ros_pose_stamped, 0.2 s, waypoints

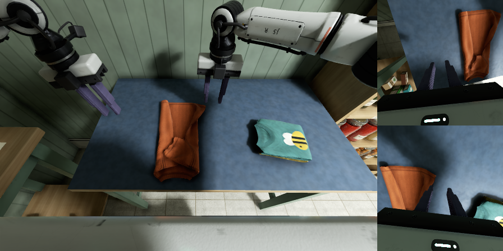R 549 -94 87, 0 0 -100, -10 -99 0, 42. L 450 246 132, 0 -18 -98, -1 -98 18, 31. Base. Head 0 54. Camera 143 0 479, 58 0 -81, 0 -100 0
right_pose: {position: {x: 0.5487, y: -0.0936, z: 0.0867}, orientation: {x: 0.999, y: -0.053, z: 0.001, w: 0.002}}
right_gripper: {position: 0.0418}
left_pose: {position: {x: 0.4504, y: 0.2460, z: 0.1320}, orientation: {x: 0.996, y: -0.005, z: 0.000, w: 0.090}}
left_gripper: {position: 0.0308}
base: {forward: 0.0000, left: 0.0000, turn_left: 0.000}
head: {pan: -0.002, tilt: 0.950}

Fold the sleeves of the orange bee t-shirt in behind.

right_pose: {position: {x: 0.5519, y: -0.0967, z: 0.0866}, orientation: {x: 0.999, y: -0.053, z: 0.002, w: 0.003}}
